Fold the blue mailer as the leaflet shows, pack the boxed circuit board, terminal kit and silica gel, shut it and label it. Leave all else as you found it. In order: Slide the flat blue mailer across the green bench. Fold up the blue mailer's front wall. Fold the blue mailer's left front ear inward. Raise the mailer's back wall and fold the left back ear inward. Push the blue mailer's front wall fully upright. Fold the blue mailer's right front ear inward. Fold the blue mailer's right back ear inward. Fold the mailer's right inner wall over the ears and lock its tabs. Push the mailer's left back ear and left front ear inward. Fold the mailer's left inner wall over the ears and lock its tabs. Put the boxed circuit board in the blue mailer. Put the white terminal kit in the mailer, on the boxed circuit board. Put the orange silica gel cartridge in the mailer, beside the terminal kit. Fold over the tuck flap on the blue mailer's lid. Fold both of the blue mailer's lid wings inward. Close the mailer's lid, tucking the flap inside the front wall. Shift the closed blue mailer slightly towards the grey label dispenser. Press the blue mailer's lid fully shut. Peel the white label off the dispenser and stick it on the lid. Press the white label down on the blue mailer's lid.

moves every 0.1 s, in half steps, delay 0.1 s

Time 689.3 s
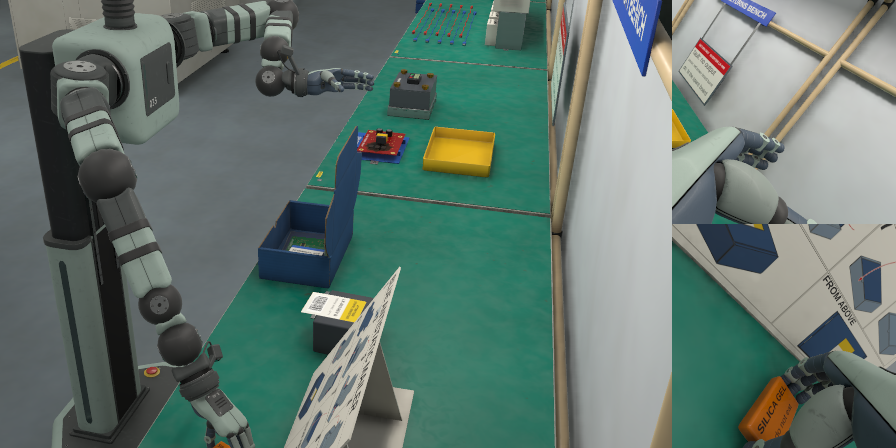C528 R460735479492599489583500444058t513504604i517574605m503573606r489574602e410632530 L513634664573500431431500427080t513511603i518411604m503411605r490410602e466615743

Rt500515499i500495500m500498499
R499488502t500517499i500493500m500496499r500499500
R497466501t500517499i500492500m500494499r500498500
R497436501
R496402500500502500500
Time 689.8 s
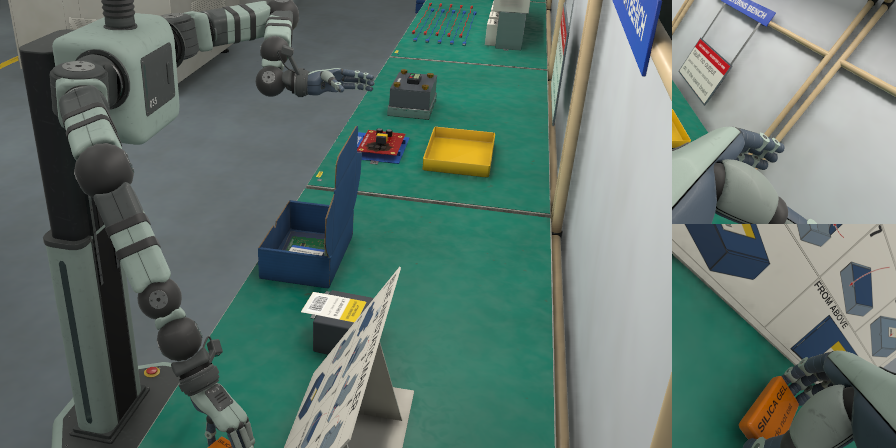C528 R460728479492599488583500444056t513506604i517574605m503574605r489573602e408626528 L513634664573500431431500427080t513511603i518411604m503411605r490410602e466615743

R497384510502500501500e451414481
R497392530506494505500e449424487
R499418557512486508500
R505450591521478512500
R507474616525470517500
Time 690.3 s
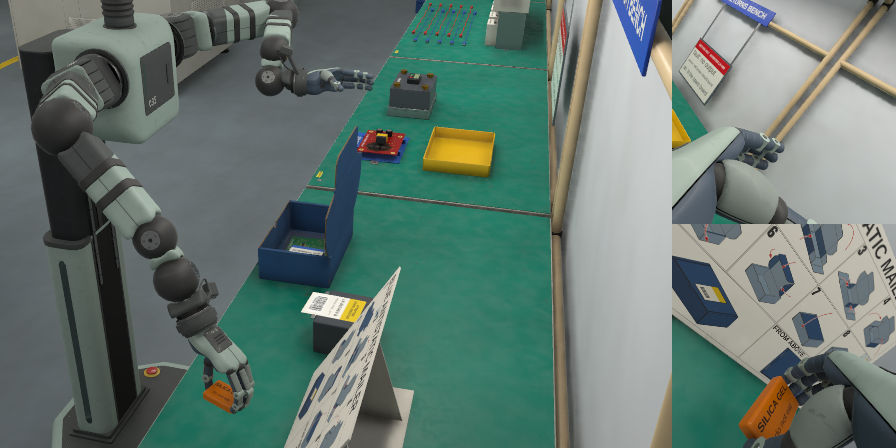C528 R461705490488599497587509452056t513506604i517574605m503574605r489573602e397607525 L513634664573500431431500427080t513511603i518411604m503411605r490410602e466615743

R509480626524464516500
R508482628520460514500
R508482628517458515500
R507484630515456514500e532478516
R507482630513452510500
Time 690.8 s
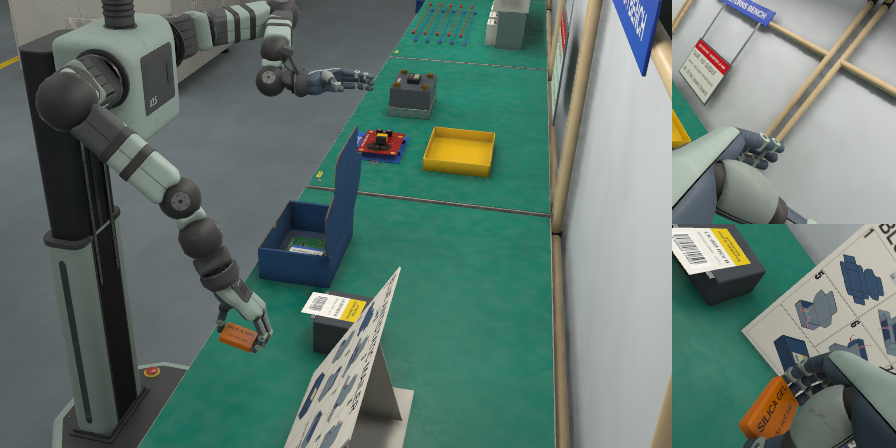C528 R463701524473596507596527490056t513506604i517574605m503574605r489573602e401599528 L513634664573500431431500427080t513511603i518411604m503411605r490410602e466615743

R505484629510450507500t499516499r501498500
R507482630508448506500
R506484631506446505500
R504484631505444503500
R504484631506444501500
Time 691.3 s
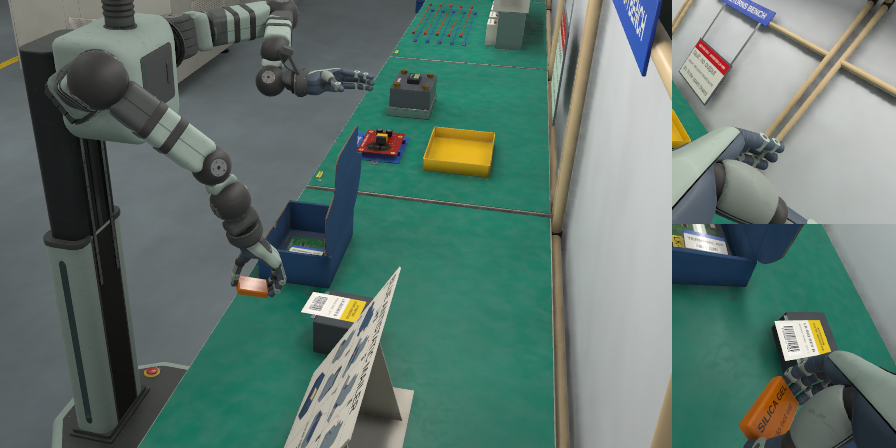C528 R465697558466594499587532538056t513506604i518574605m503574605r490573602e413592536 L513634664573500431431500427080t513511603i518411604m503411605r490410602e466615743

R504482631507444499500e557488543
R504482631506446496500e556492545
R503484628505446494500
R503486628506448492500
R508488628507450490500
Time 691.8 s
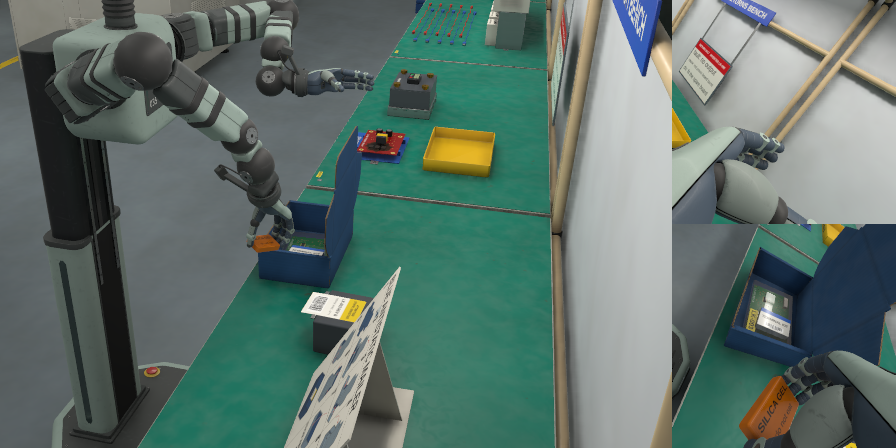C528 R467693593473596488558526578056t513506604i518574605m503574605r490574602e428588549 L513634664573500431431500427080t513511603i518411604m503411605r490410602e466615743

R513494626506454487500
R523504624508458484500
R532516619509466482500
R542526611509474482500
R549532607509480480500e550554566
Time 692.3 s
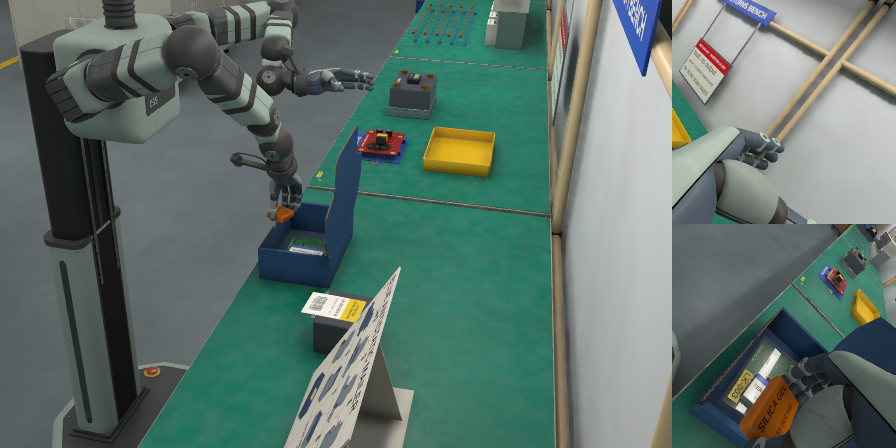C528 R476696625491599488530514594056t513506604i518574605m503574605r490574602e444593568 L513634664573500431431500427080t513511603i518411604m503411605r490410602e466615743

R549534607510486478500
R549536606509492476500
R549534607509494476500
R541528590509496480500
R521514548506500487500
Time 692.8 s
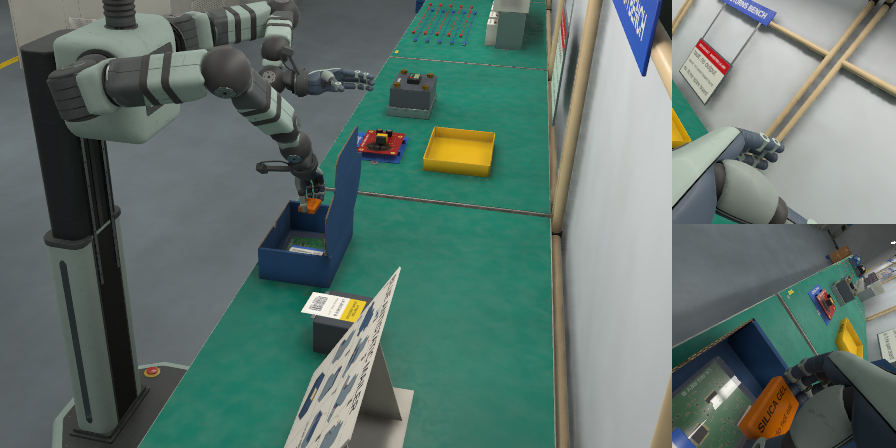C528 R489705654511599496523501597056t513506604i518574605m503574605r490574602e453607587 L513634665573500431431500427080t513511603i518411604m503411605r490410602e466615743

hold
R498498495
hold
R499514497
R498550499500498500500
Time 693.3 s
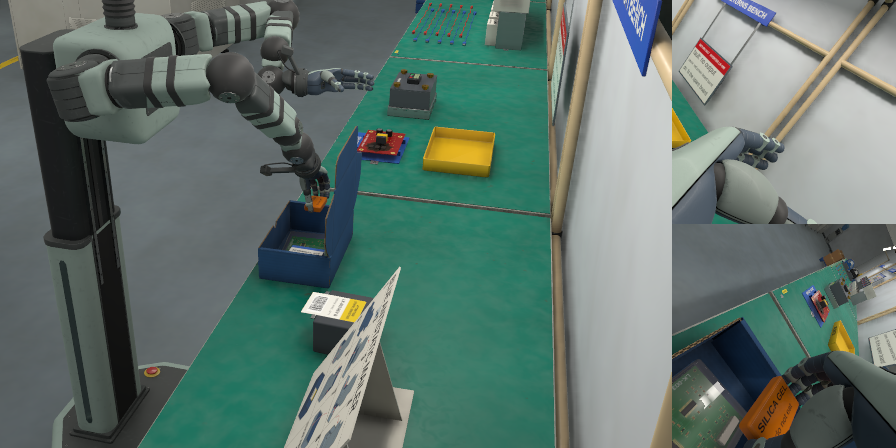C528 R491707655514599497523500597056t513506604i518574605m503574605r490574602e454609588 L513634664573500431431500427080t513511603i518411604m503411605r490410602e466615743

R498578499
R499586497e502576510
R499574497
R496550498
R496530498
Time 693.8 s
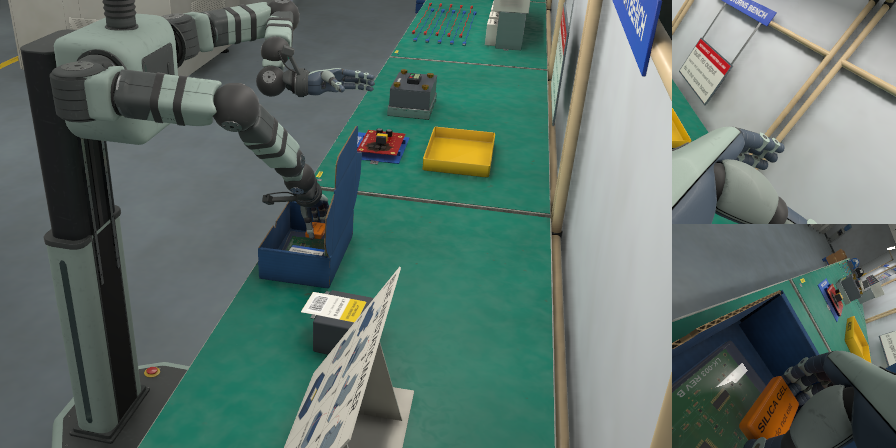C528 R491726655513599497523500597056t513506604i518574605m503574605r490574602e454625591 L513635664573500431431500427080t513511603i518411604m503411605r490410602e466616743

R496520498
R498514499
hold
hold
hold
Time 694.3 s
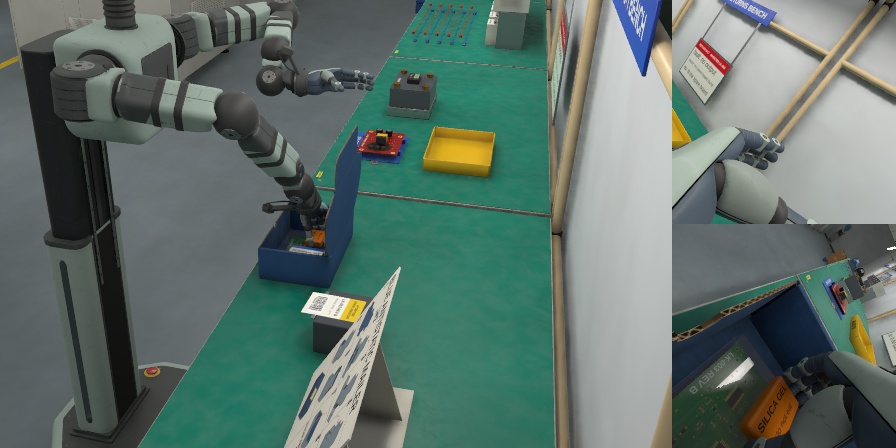C528 R490729655513599497523500597056t512506604i518574605m503574605r490574602e454628592 L513634664573500431431500427080t513511603i518411604m503411605r490410602e466615743

hold
hold
R497500496
R498500495
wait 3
Rt500510500i500495500m501497500r500499500
Rt500502500i500499500m500499500r500499500
Rt500499500i500501500m500501500r500501500
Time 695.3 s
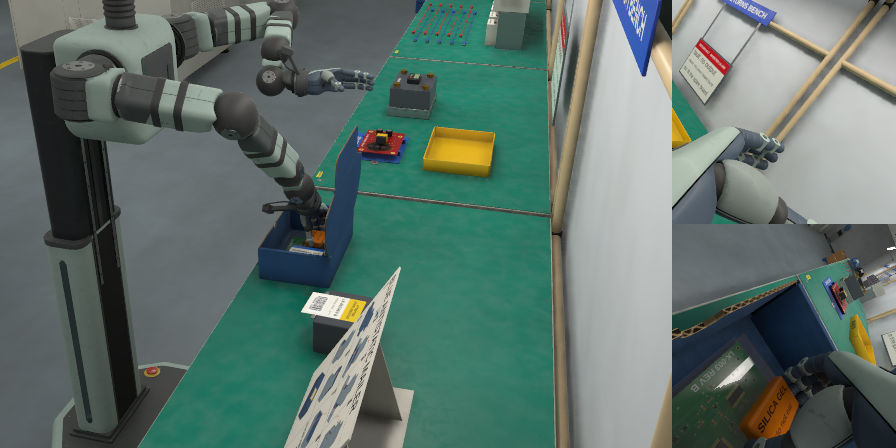C528 R490729655513599497523500597056t512506604i518574605m503574605r490574602e454628592 L513634664573500431431500427080t513511603i518411604m503411605r490410602e466615743

hold
Ri500501500m500501500r500502500
Rt500499500i500502500m500501500
Rt500496500i500505500m500504500r500504500
Rt500491500i500509500m500507500r500507500
Ri500509500m500508500r500508500
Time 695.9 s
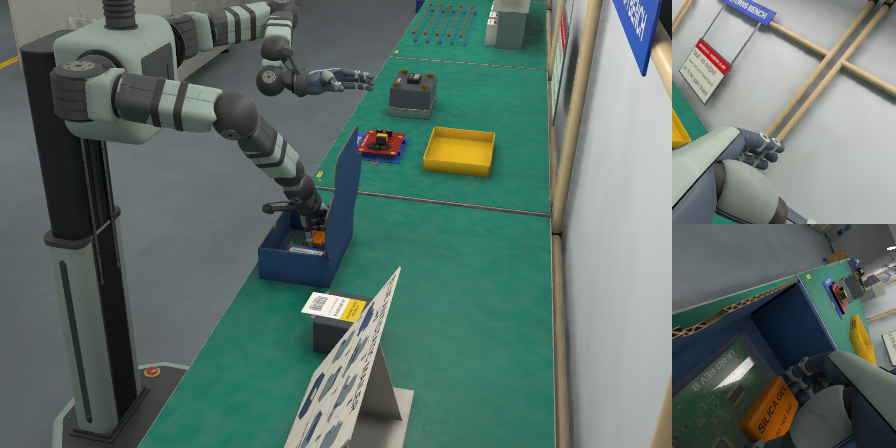C528 R490729655513599497523500597068t512500605i518581605m503579605r490579603e454628592 L513634664573500431431500427080t513511603i518411604m503411605r490410602e466615743

Rm500505500
Ri500499500
hold
R498494499
R496484498
R496466498
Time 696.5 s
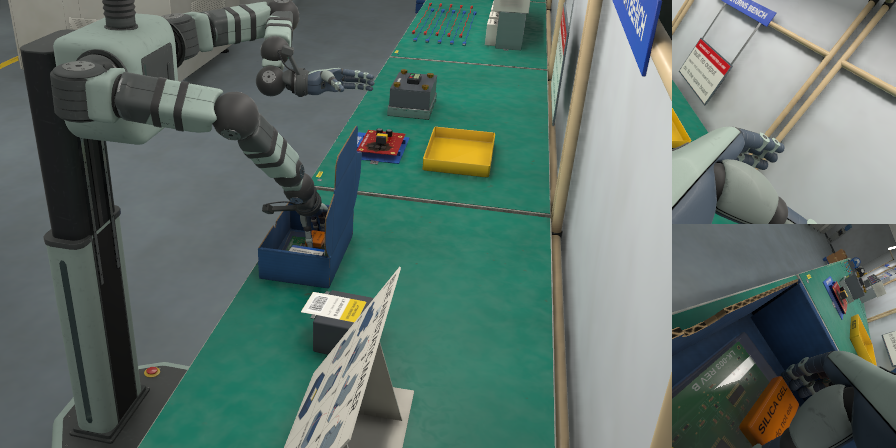C528 R491729655513599497523500597077t512495604i518583605m503584605r490584603e454627592 L513634664573500431431500427080t513511603i518411604m503411605r490410602e466616743

R496438498
R498414499
R496400498e496424480
R496412498e493438481
R496450498
